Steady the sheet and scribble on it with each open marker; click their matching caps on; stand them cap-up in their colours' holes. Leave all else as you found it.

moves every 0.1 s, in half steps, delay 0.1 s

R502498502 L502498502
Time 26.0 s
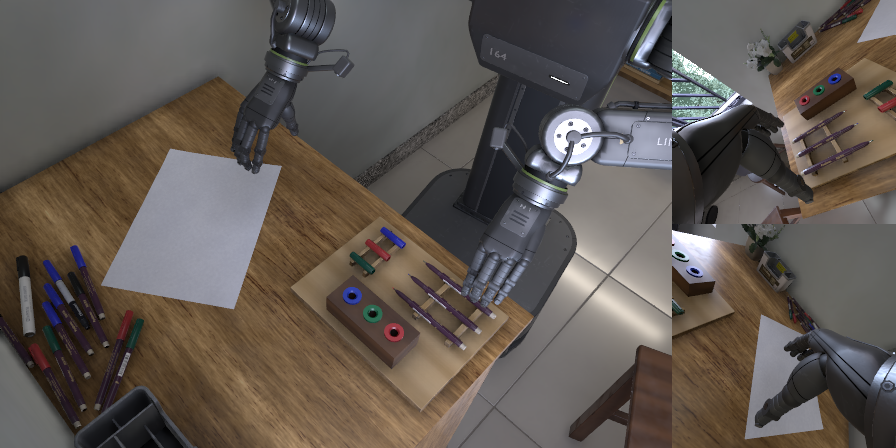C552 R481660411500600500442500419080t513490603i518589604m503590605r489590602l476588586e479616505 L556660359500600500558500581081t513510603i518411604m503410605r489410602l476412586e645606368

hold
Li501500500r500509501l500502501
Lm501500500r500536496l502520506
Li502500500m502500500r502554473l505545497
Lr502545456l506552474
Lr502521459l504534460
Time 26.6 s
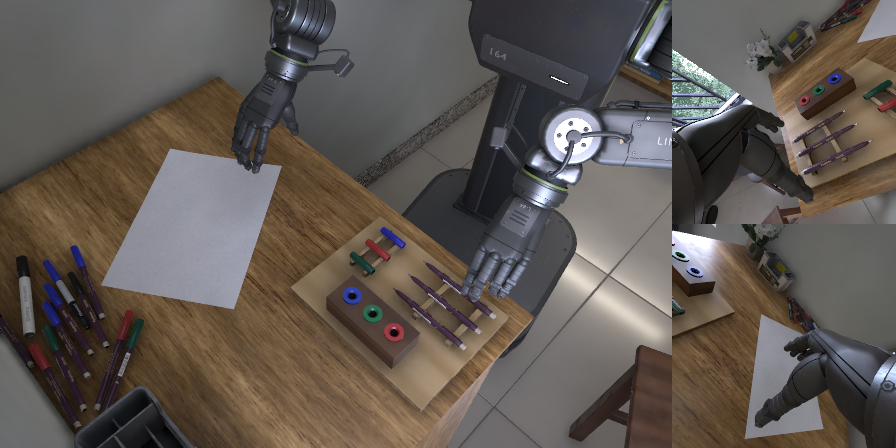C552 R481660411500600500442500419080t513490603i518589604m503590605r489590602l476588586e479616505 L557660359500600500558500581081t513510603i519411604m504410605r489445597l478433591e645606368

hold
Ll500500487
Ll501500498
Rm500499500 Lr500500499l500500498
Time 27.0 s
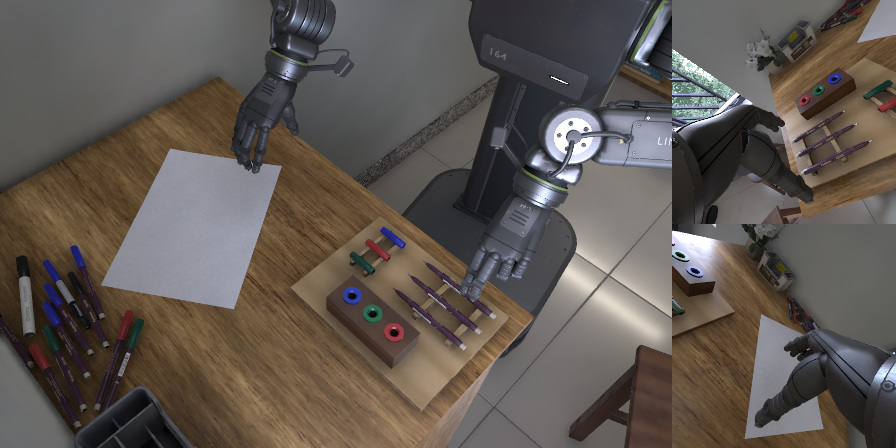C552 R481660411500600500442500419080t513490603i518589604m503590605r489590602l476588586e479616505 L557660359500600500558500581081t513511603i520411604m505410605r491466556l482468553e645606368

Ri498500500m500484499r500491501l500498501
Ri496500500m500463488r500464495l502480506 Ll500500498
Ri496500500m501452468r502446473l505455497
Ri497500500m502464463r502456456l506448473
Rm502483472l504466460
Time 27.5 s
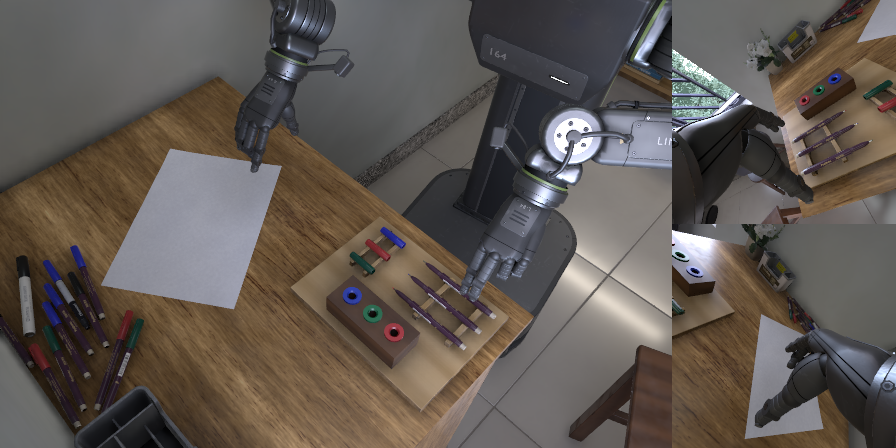C552 R481660411500600500442500419069t513490603i514589604m504553593r489554597l478567591e479616505 L557660359500600500558500581081t513511603i520411604m505410605r491466556l482468551e645606368

Rm501496488
Rm500499494l500500487
Rm500500496r500500498l501500498
Rr500500498l500500498 L502500500
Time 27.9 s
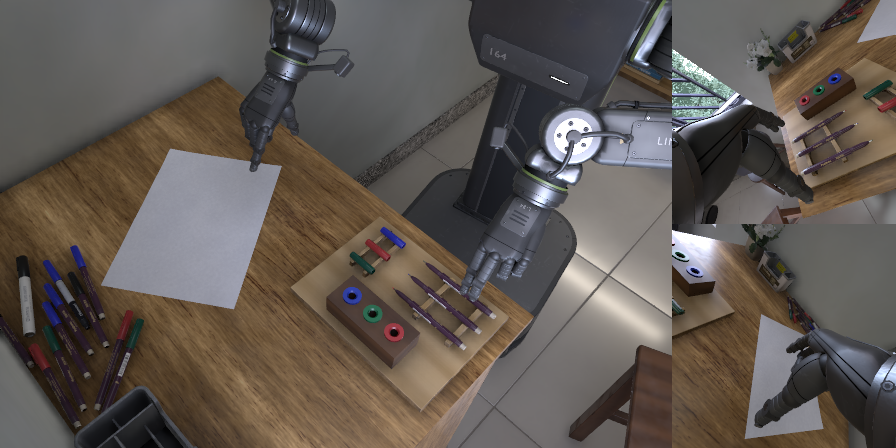C552 R481660411500600500442500419061t513489603i513589604m505537565r491533559l482532552e479616505 L557660359500600500558500581081t513511603i520411604m505410605r491467556l482468550e645606368

hold
R502500500r500500498e500496496 Le498498498
Re500492496 Le496494498
Re498488496 Le496490496
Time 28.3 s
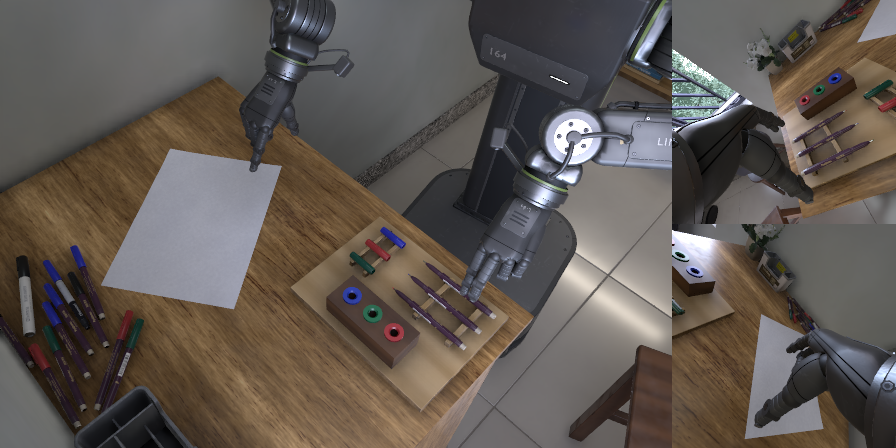C552 R481660411500600500442500419061t513489603i513589604m505537563r491533557l482532551e479616505 L557660359500600500558500581081t513511603i520411604m505410605r491467556l482468550e646606368

Rr500500499
Re498484498 L500500502e494486496
R500500502e498482498 Le494484496
Re498476496 Le494480494
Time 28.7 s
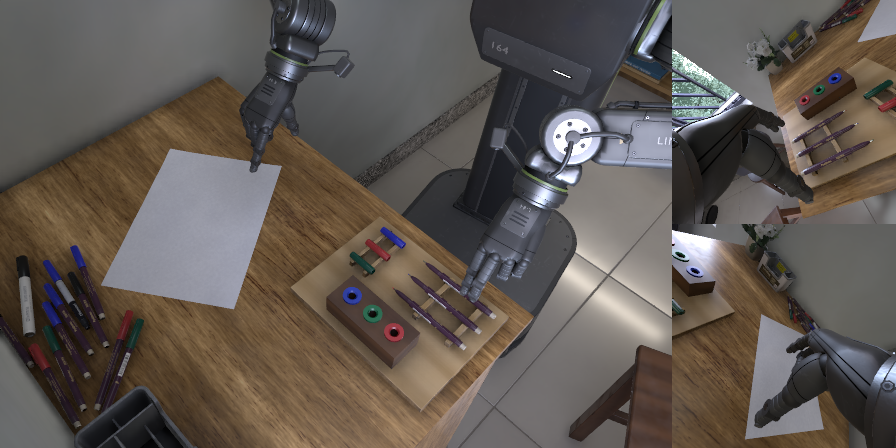C552 R481660411500600500442500419061t513489603i513589604m505537563r491533556l482532550e478614505 L556660359500600500558500581081t513511603i520411604m505410605r491467556l482468550e645604368

Re498476496 L502500502e494480494
R502500502e498474494 Le494480494
Re498472494 Le494478494
Re498470494 Le492476495
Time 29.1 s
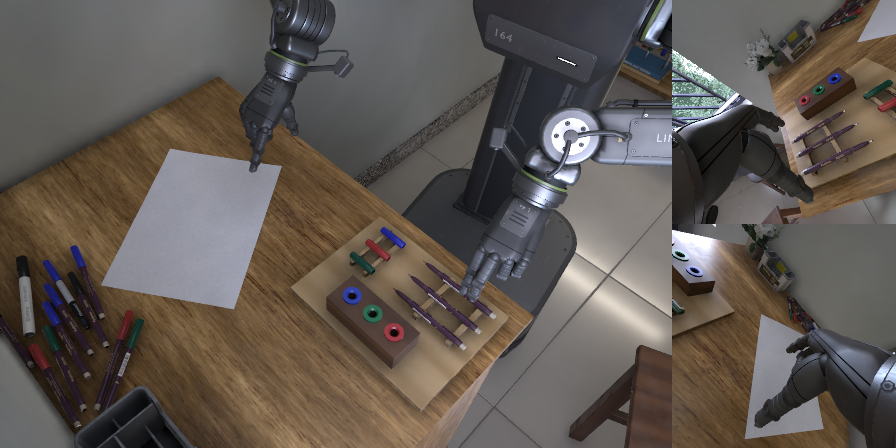C552 R481660411500600500442500419061t513489603i513589604m505537563r491533556l482532550e478610505 L556660359500600500558500581081t513511603i520411604m505410605r491467556l482468550e644600367

Re497470492 Le492476495
Re497468492 Le490476495
Re497468492 Le490476495
Re499468490 Le490474495
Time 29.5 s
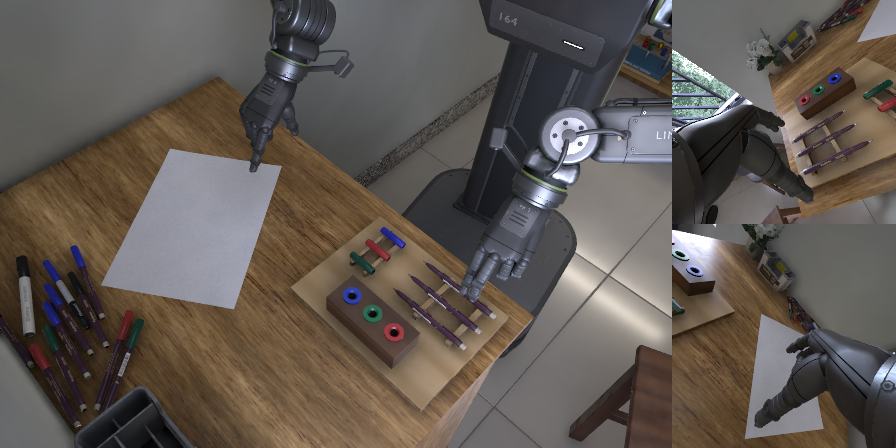C552 R481660411500600500442500419061t513489603i513589604m505537563r491533556l482532550e478605504 L556660359500600500558500581081t513511603i520411604m505410605r491467556l482468550e643596366

Re499468490 Le490476495
Re499468490 Le490476495
Re499466488 Le488474495
Re499466486 Le488474497
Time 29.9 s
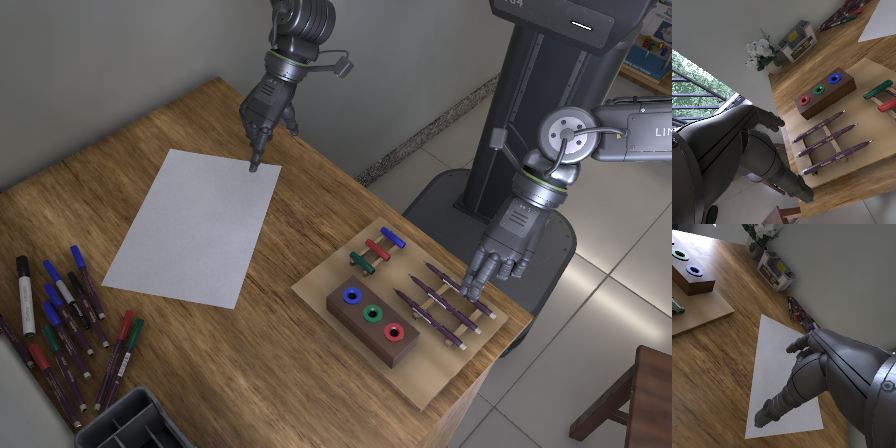C552 R481660411500600500442500419061t513489603i513589604m505537563r491533556l482532550e477599503 L556660359500600500558500581081t513511603i520411604m505410605r491467556l482468550e641592365

Re499470488 Le488476497
Re499470488 Le488478497
Re501468486 Le486476497
Re501466484 Le486474497
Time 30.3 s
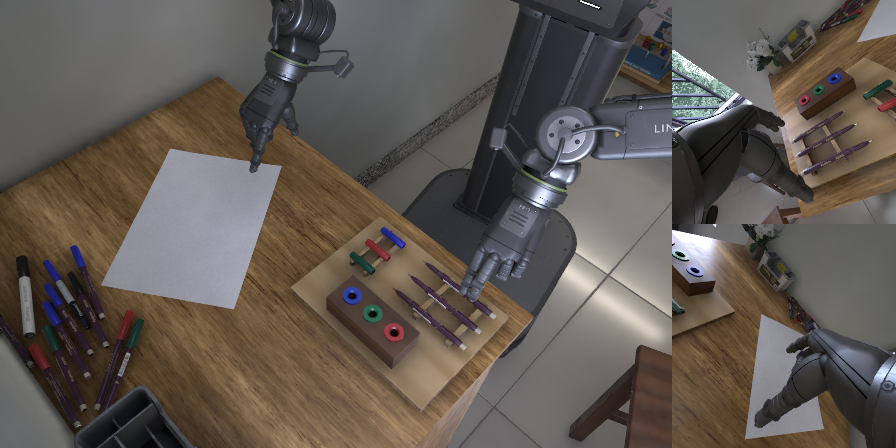C552 R481660411500600500442500419061t513489603i513589604m505537563r491533556l482532550e477593501 L556660359500600500558500581081t513511603i520411604m505410605r491467556l482468550e640588364

Re501466484 Le486476499
Re503470486 Le488478499
Re503472486 Le488480501
Re503472486 Le488478501
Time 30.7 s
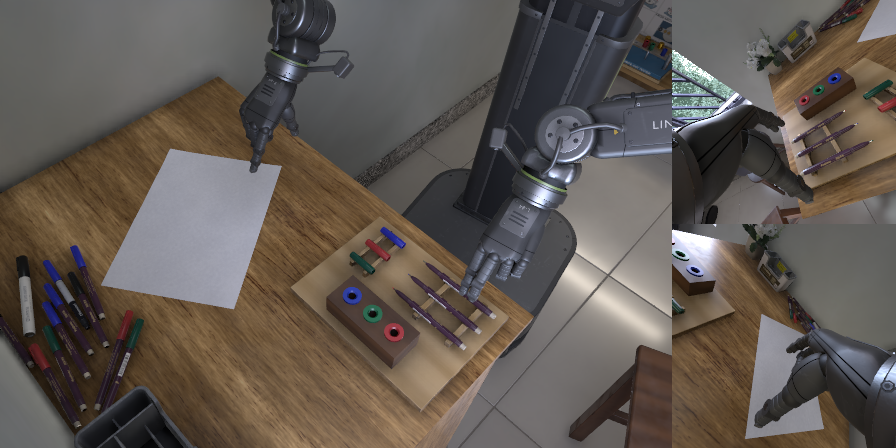C552 R481660411500600500442500419061t513489603i513589604m505537563r491533556l482532550e478588499 L556660359500600500558500581081t513511603i520411604m505410605r491467556l482468550e638583364

Re503470484 Le484478503
Re503470482 Le486478503
Re503474484 Le486480503
Re503478486 Le490484503
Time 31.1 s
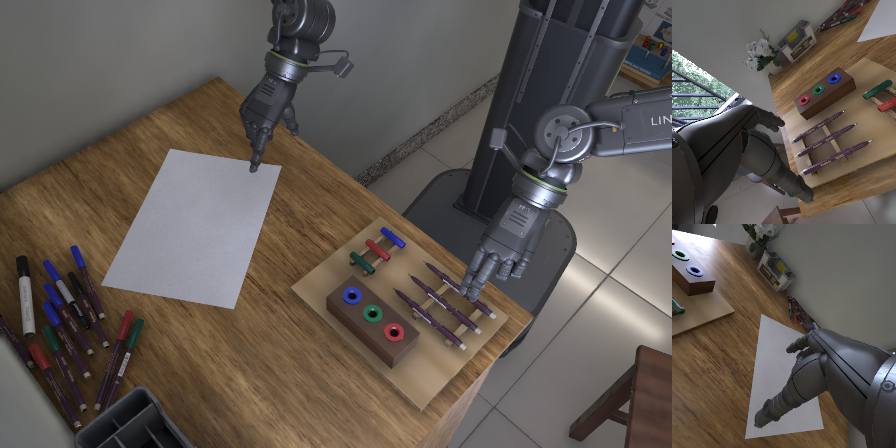C552 R481660411500600500442500419061t513489603i513589604m505537563r491533556l482532550e478583497 L556660359500600500558500581081t513511603i520411604m505410605r491467556l482468550e635579365

R502496502e503482488 Le490486503
Re503484490 Le492488503
Re503486490 Le492488503
Re503488492 L502496500e492490503
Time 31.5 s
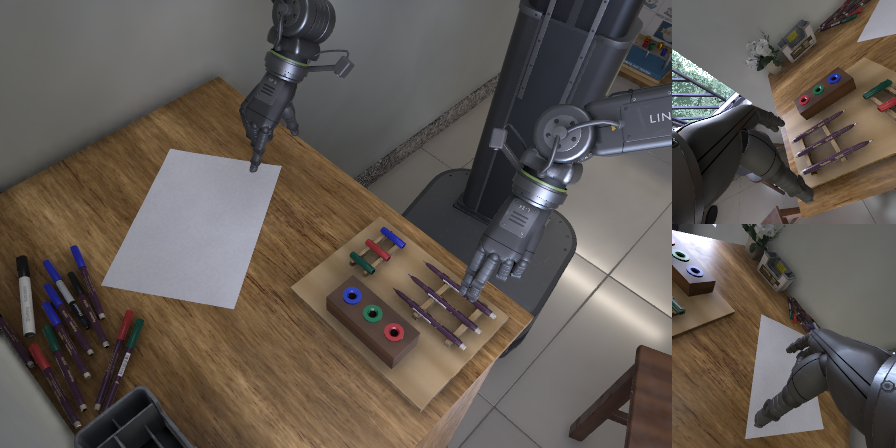C552 R481660411500600500442500419061t513489603i513589604m505537563r491533556l482532550e478579495 L556660359500600500558500581081t513511603i520411604m505410605r491467556l482468550e634577365

Re503490492 Le494492502
hold
Re502496494 Le496496502
hold
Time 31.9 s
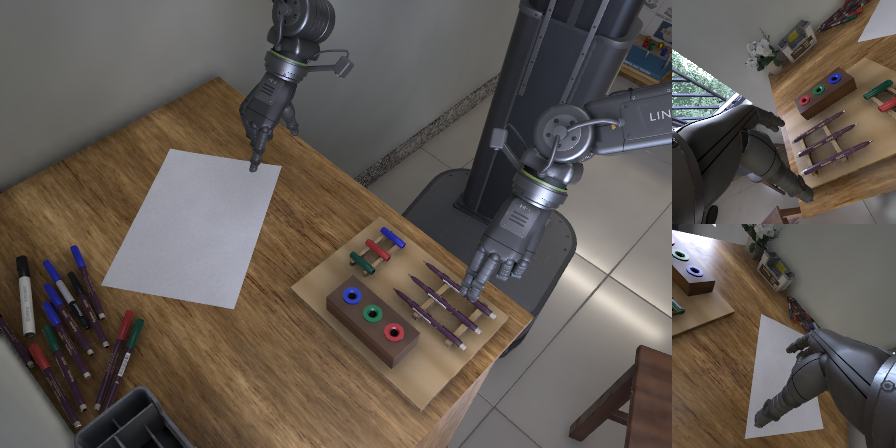C552 R481660411500600500442500419061t513489603i513589604m505537563r491533556l482532550e479577494 L556660359500600500558500581081t513511603i520411604m505410605r491467556l482468550e633575365

hold
hold
hold
Re502510504
Re507536516
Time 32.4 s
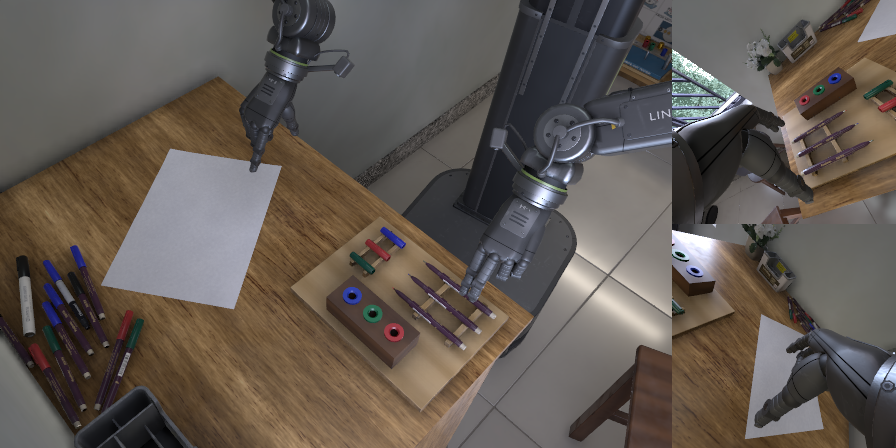C552 R481660411500600500442500419061t513489603i513589604m505537563r491533556l482532550e479577494 L556660359500600500558500581081t513511603i520411604m505410605r491467556l482468550e633575365

Re512558529
R502498502e518574535
Re522576535
Re526576532
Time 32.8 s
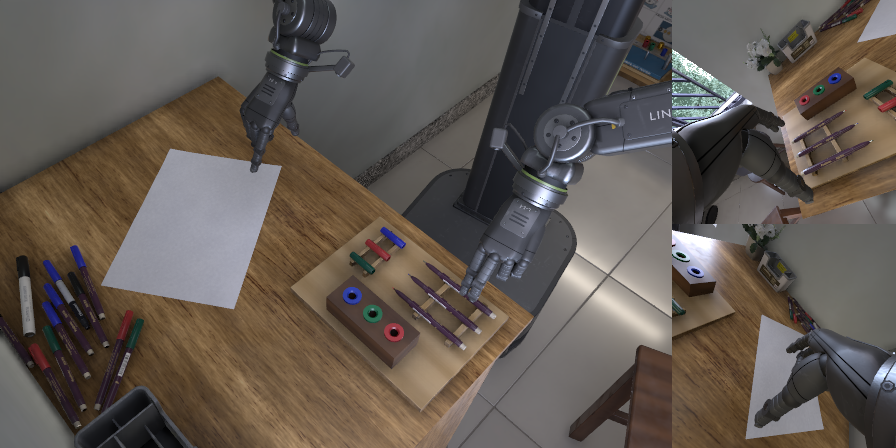C552 R481660411500600500442500419061t513489603i513589604m505537563r491533556l482532550e481585498 L556660359500600500558500581081t513511603i520411604m505410605r491467556l482468550e633575365

Re532578528
Re538580526
Re545582521
Re553584517 L502498502
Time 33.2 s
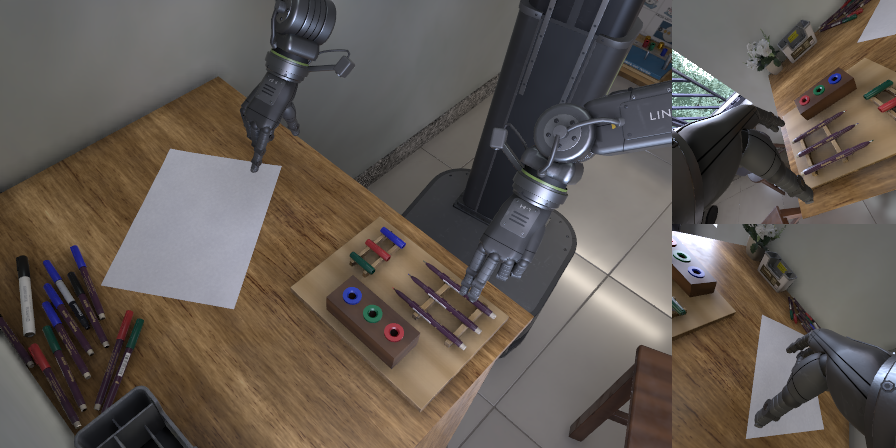C552 R481660411500600500442501419061t513489603i513589604m505537563r491533556l482532550e486598504 L556660359500600500558500581081t513511603i520411604m505410605r491467556l482468550e633575365

Re561586510
Re568590504
R500498500e578590495
Re589590486
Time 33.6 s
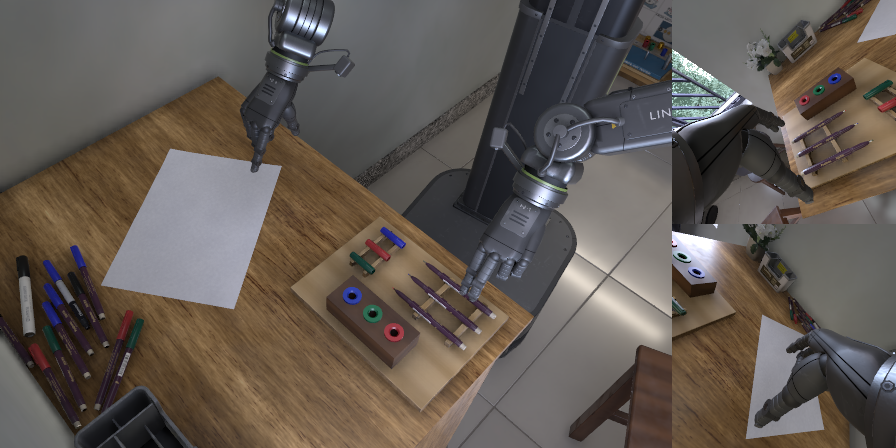C552 R481660411501600500442501418061t513489603i513589604m505537563r491533556l482532550e495612506 L557660359500600500558500581081t513511603i520411604m505410605r491467556l482468550e633575365

Re599586476
R500498502e608580465
Re613572453
Re618560440
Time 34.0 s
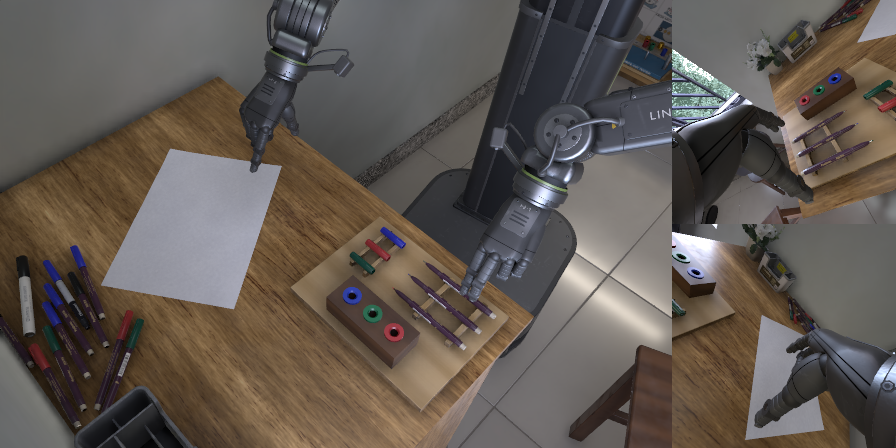C552 R481660411501600500442500419061t513489603i513589604m505537563r491533556l482532550e511626503 L557660359500600500558500581081t513511603i520411604m505410605r491467556l482468550e633575365

R502500502e595542446
Re558522464
hold
hold
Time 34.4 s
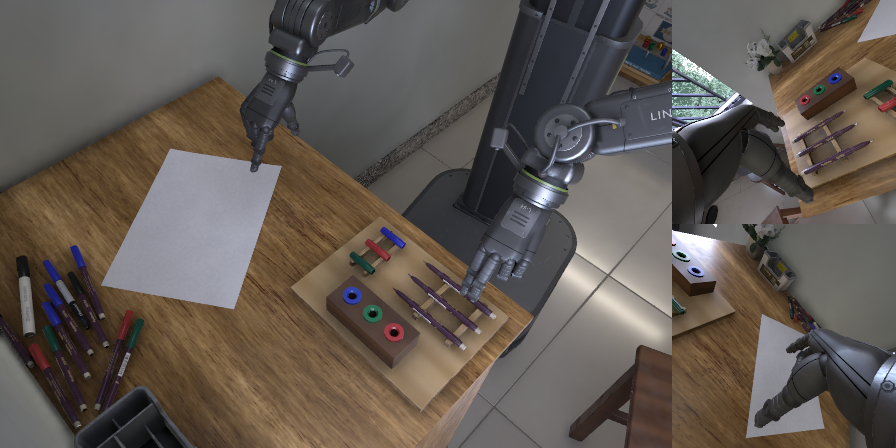C552 R481660412501600500442501419061t513489603i513589604m505537563r491533556l482532550e527635495 L557660359500600500558500581081t513511603i520411604m505410605r491467556l482468550e633575365

hold
R500496500
hold
Le510522503
L500498502e529550508
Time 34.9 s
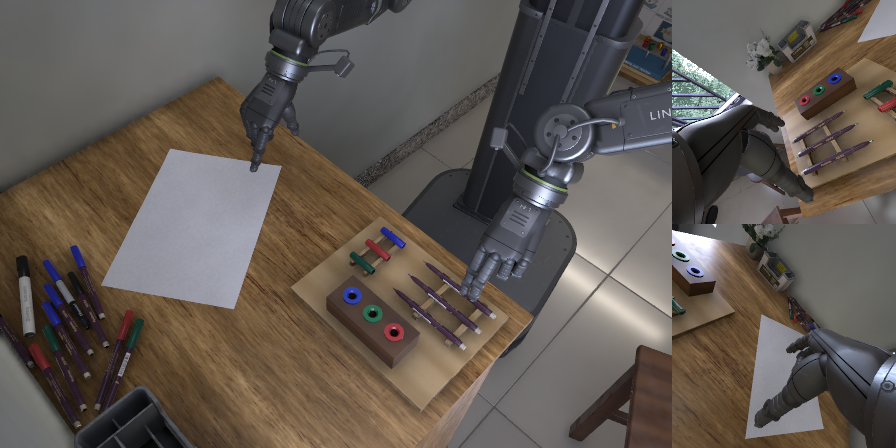C552 R481660411500600500442500419061t513489603i513589604m505537563r491533556l482532550e528635495 L557660359500600500558500581081t513511603i520411604m505410605r491467556l482468550e633575365

Le543576515
Le546588523
Le544592529
Le538592536
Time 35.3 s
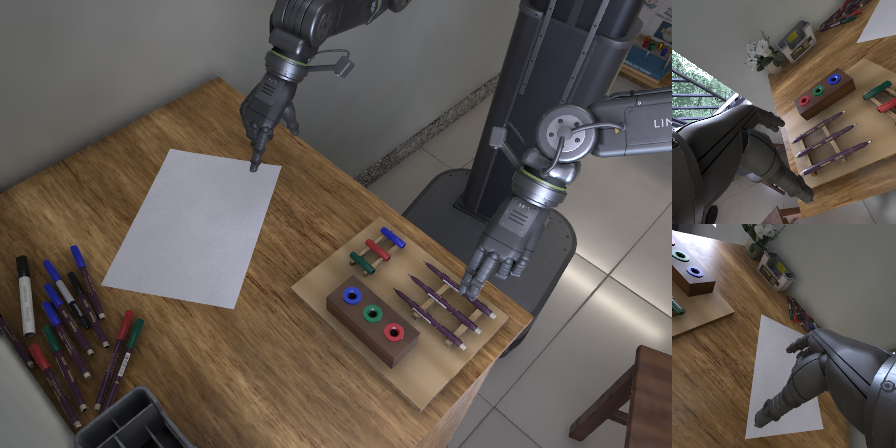C552 R481660411500600500442500419061t513489603i513589604m505537563r491533556l482532550e528635495 L556660359501600500558499581081t513511603i520411604m505410605r491467556l482468550e639585367

Le533592542
Le525592549
Le518592557
Le510590563
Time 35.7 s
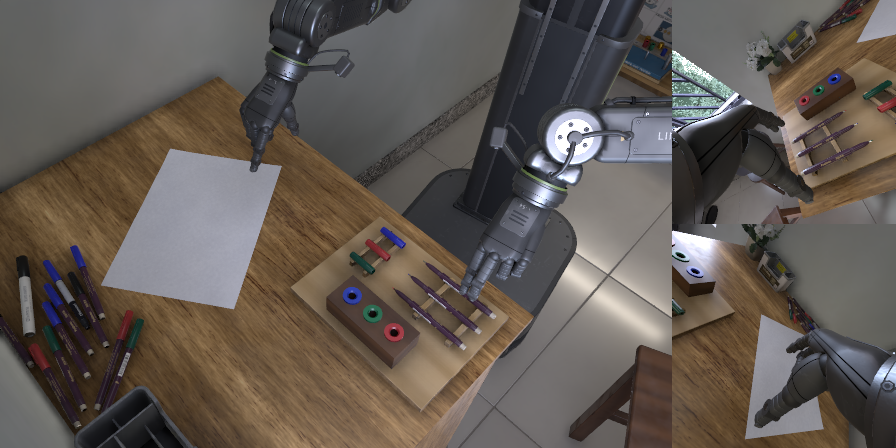C552 R481660411500600500442500419061t513489603i513589604m505537563r491533556l482532550e528635495 L556660359501600501558499581081t513511603i520411604m505410605r491467556l482468550e645600374

Le504588570
Le495588576
Le487586583
L502500500e481572579
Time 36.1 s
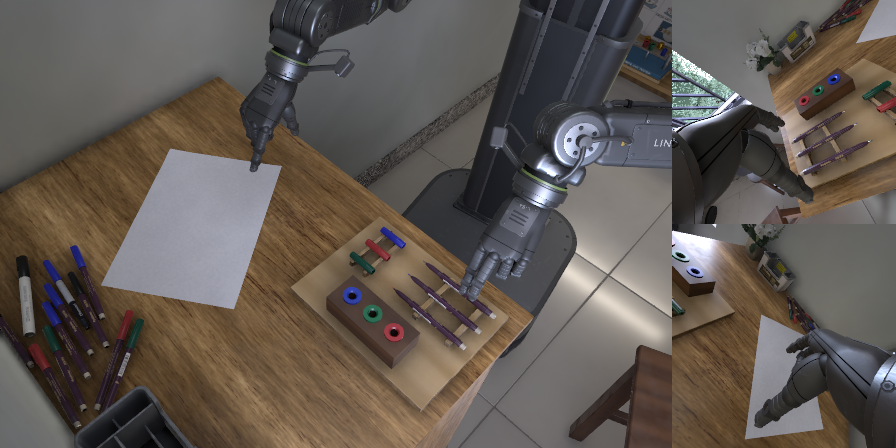C552 R481660411500600500442500419061t513489603i513589604m505537563r491533556l482532550e528635495 L556660359500600501559499581081t513511603i520411604m505410605r491467556l482468550e646615385

Le485546553
hold
hold
hold
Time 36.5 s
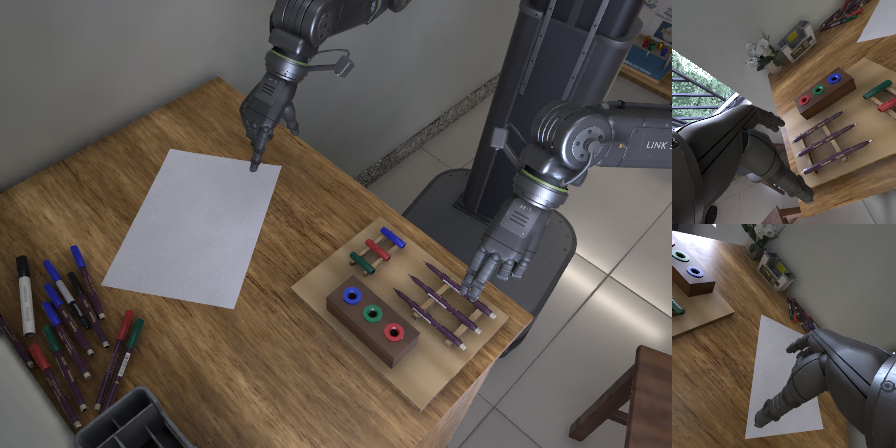C552 R481660411500600500442500419061t513489603i513589604m505537563r491533556l482532550e528635495 L557660359500600501558499581081t513511603i520411604m505410605r491467556l482468550e644625395

L502498502
hold
L506498504 B501499499
L510498503 B503499499
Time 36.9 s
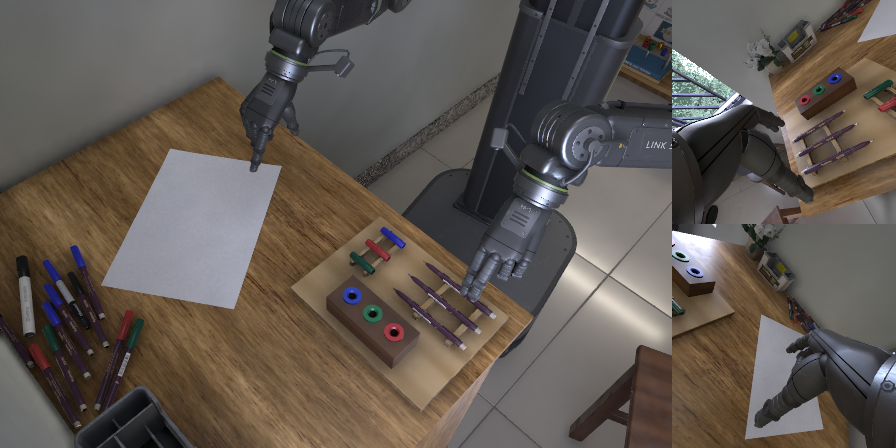C552 R481660411500600500442500419061t513489603i513589604m505537563r491533556l482532550e528635495 L557660359500600500558500581081t513511603i520411604m505410605r491467556l482468550e644625395

L512498505500498500500 B504498498
L516500505 B505498497
L520500507 B506497497
L525498508500498500500 B508497497
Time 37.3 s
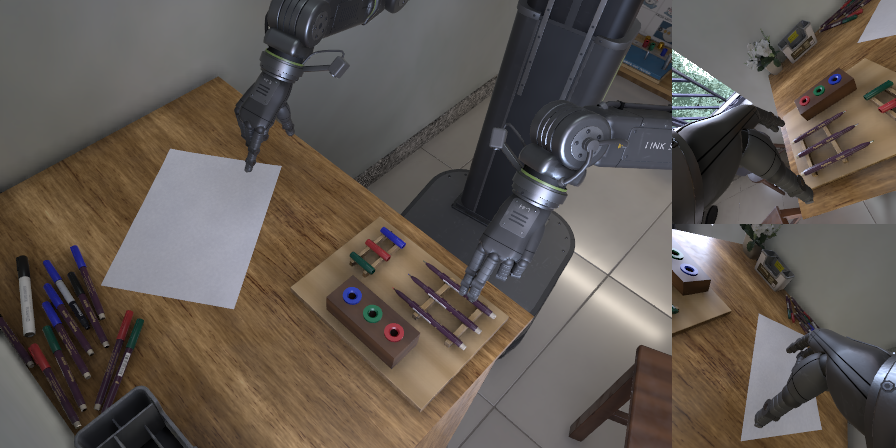C552 R478660411500600500441500419061t513489603i513589604m505537563r491533556l482532550e526635494 L556660359500600500558500581081t513511603i520411604m505410605r491467556l482468550e643625395

L529498510 B509497496
L533498510500498500500 B510496495
L537500510500498500500 B510495494
L539500512500496500500 B511495494
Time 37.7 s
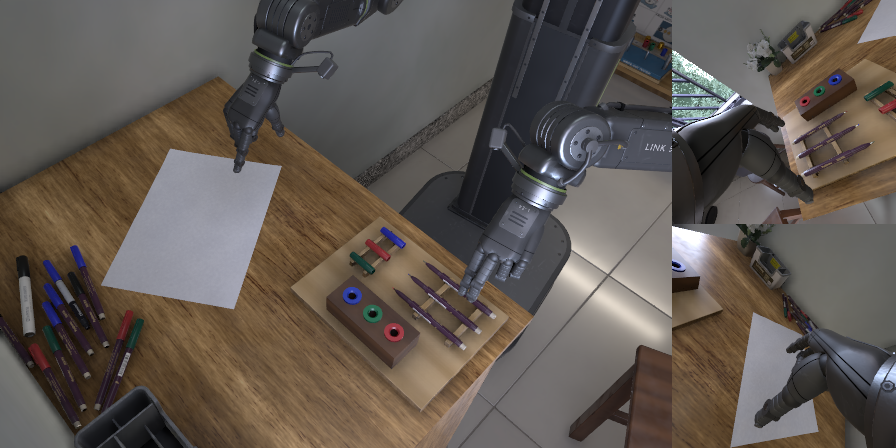C552 R474660410500600500440500420061t513489603i513589604m505537563r491533556l482532550e523635493 L556660358500600500558500581081t513511603i520411604m505410605r491467556l482468550e644625393

L541498515 B512495494
L545498515500496500500 B514495494
L547500513 B514494493
L549500513500496500500 B514494493
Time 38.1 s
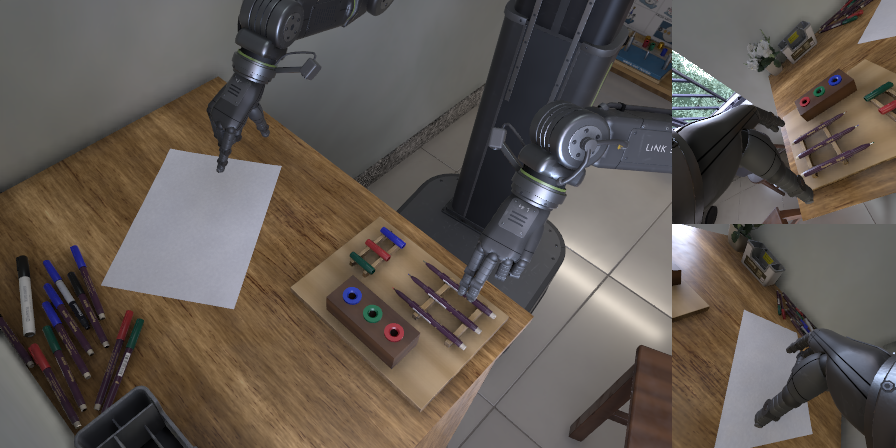C552 R468660410500600500439500421061t513489603i513589604m505537563r491533556l482532550e518635492 L556660358500600500558500581081t513511603i520411604m505410605r491467556l482468550e644625391

L549500517 B515494493
L551498519500496500500 B516494493
L553498517500496500500 B516493492
L553500517500496500500 B515493492
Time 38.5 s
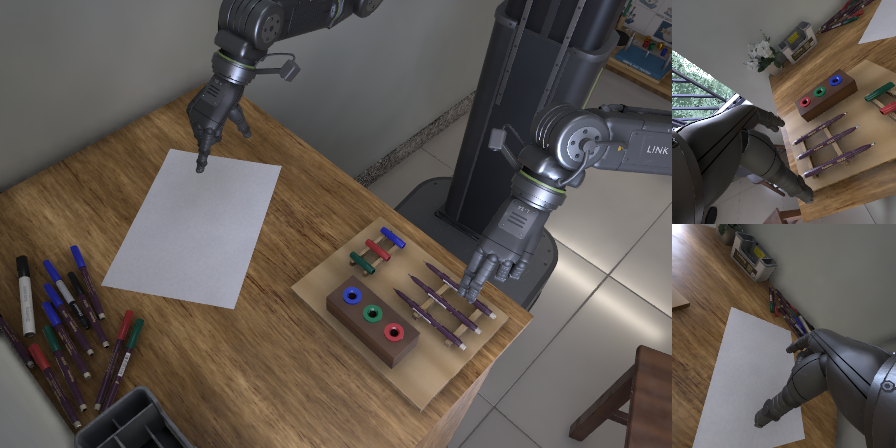C552 R460660409500600500437500422061t513489603i513589604m505537563r491533556l482532550e513635490 L556660358500600500558500581081t513511603i520411604m505410605r491467556l482468550e644623388

L555500517500496498500 B516493492
L555498517500496498500 B516493492
L555500517500496500500 B516493492
L553500517500496500500 B515494492
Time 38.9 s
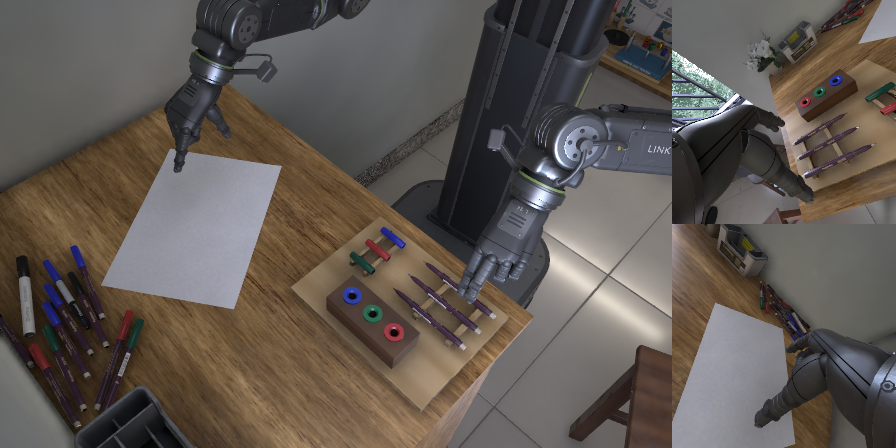C552 R452660409500600500435500424061t513489603i513589604m505537563r491533556l482532550e506635488 L555660358500600500558500581081t513511603i520411604m505410605r491467556l482468550e645621385

L553500517500496500500 B515494492
L553498517 B515494493
L551498517500496500500 B515494493
L547498517e542466501 B514494493
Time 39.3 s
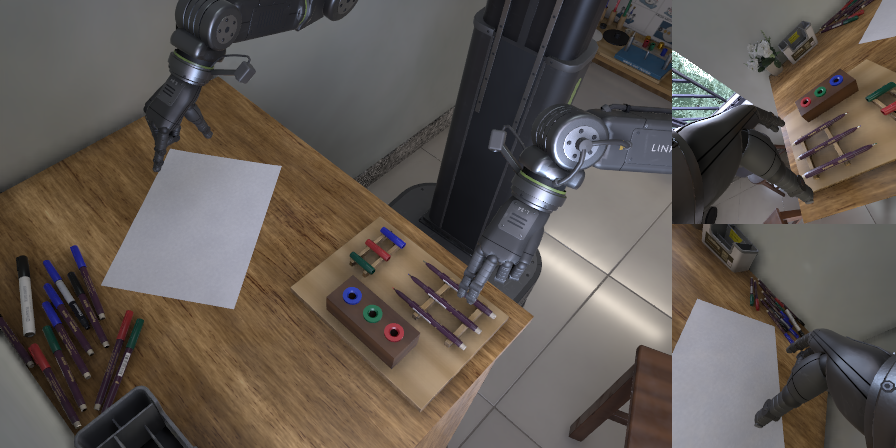C552 R445660409500600500434500425061t513489603i513589604m505537563r491533556l482532550e501635487 L556660358500600500559500581081t513511603i520411604m505410605r491467556l482468550e645616382

L545500515500496500500 B513494493
L543500513500496498500 B513494494
L541500513 B512495495
L537498512 B511496495
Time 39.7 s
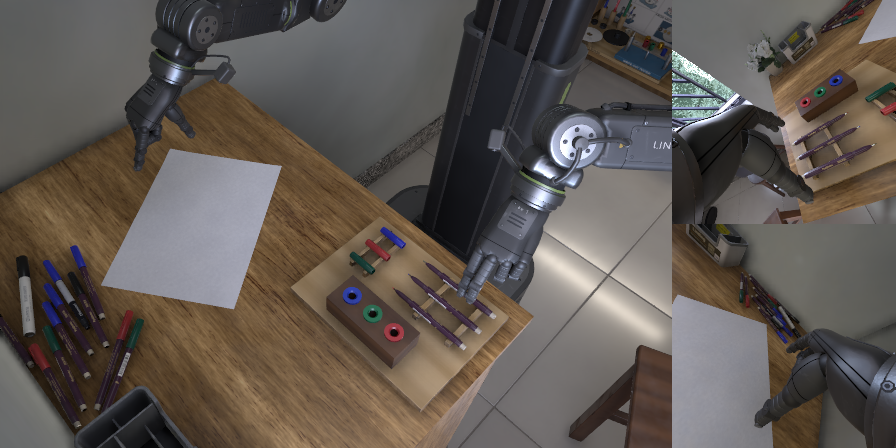C552 R438660409500600500432500427061t513489603i513589604m505537563r491533556l482532550e495635486 L555660358500600500558500581081t513511603i520411604m505410605r491467556l482468550e645611379

L535500512500498500500 B509496495
L533498510 B508496495
L529498510500498500500 B508497496
L525498510500498500500 B507498497
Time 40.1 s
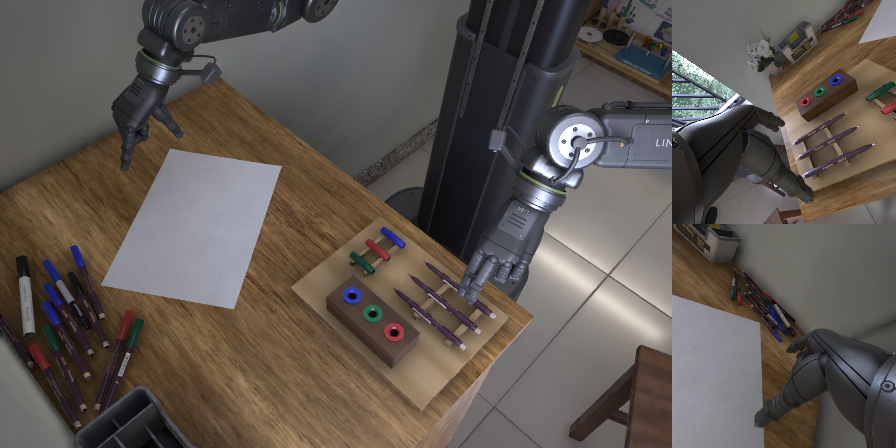C552 R433660409500600500431500428061t513489603i513589604m505537563r491533556l482532550e491635485 L556660358500600500559500581081t513511603i520411604m505410605r491467556l482468550e645606377

L518500507 B505498498
L516500505500498500500 B504498498
L512498505
B502499499
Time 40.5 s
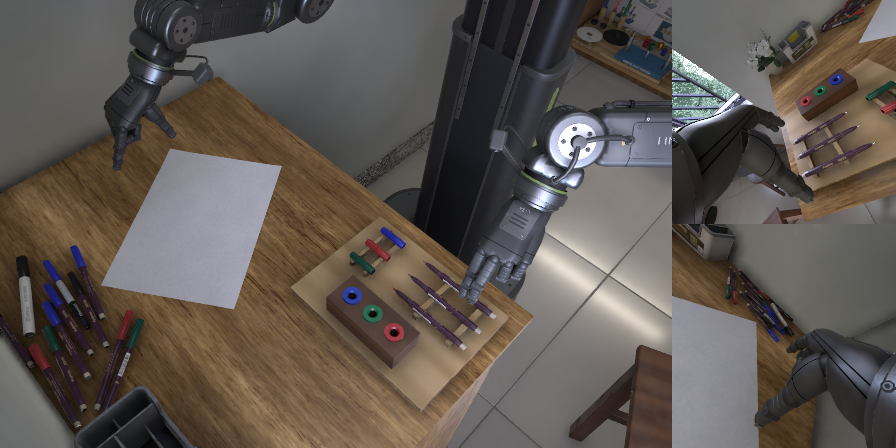C552 R431660409500600500431500428061t513489603i513589604m505537563r491533556l482532550e489635485 L556660358500600500558500581081t513511603i520411604m505410605r491467556l482468550e645602375

hold
L502500502
hold
hold
